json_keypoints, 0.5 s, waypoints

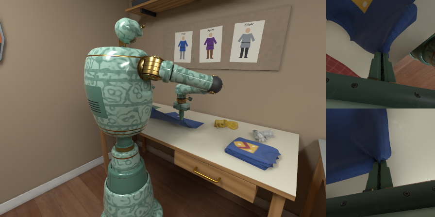R 367 -192 925, 4 0 -100, -1 -100 0, 3. L 336 167 986, 4 -1 -100, -86 -51 -3, 3. Base. Camera -519 -789 1320, 72 63 -29, 65 -76 -1
{"right": {"points": [362.3, -192.6, 1044.6, 367.1, -180.7, 924.7, 366.9, -203.7, 924.6]}, "left": {"points": [331.6, 168.3, 1106.3, 326.0, 161.2, 986.1, 345.7, 173.0, 986.7]}, "base": [0.0, 0.0, 0.000]}

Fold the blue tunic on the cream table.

{"right": {"points": [359.7, -191.5, 1097.2, 369.4, -181.0, 977.6, 369.3, -202.0, 977.6]}, "left": {"points": [347.0, 167.1, 1171.3, 347.1, 161.1, 1051.0, 364.8, 171.8, 1052.2]}, "base": [0.1, 0.0, 0.000]}
